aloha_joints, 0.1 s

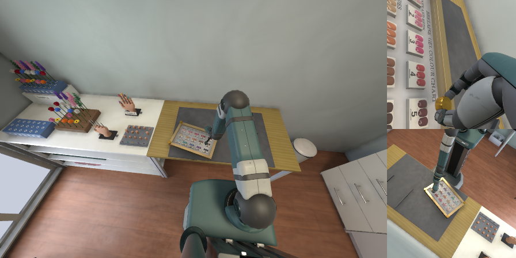R joints -12 64 108 -33 -25, 576 108 73, 15 -23 -96, 85 53 1, 8, tips 15 30 124, 16 64 125, 7 44 66. Torso joints 807. Base. Camera 11 181 967, 56 6 -83, 11 -99 0
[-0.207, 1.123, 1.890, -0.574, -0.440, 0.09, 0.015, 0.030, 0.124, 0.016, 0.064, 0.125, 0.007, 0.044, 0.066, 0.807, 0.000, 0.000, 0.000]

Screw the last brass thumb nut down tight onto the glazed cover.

[-0.235, 1.093, 2.115, -0.760, -0.438, 0.00, 0.016, 0.041, 0.121, 0.017, 0.053, 0.122, 0.007, 0.044, 0.064, 0.807, 0.000, 0.000, -0.001]
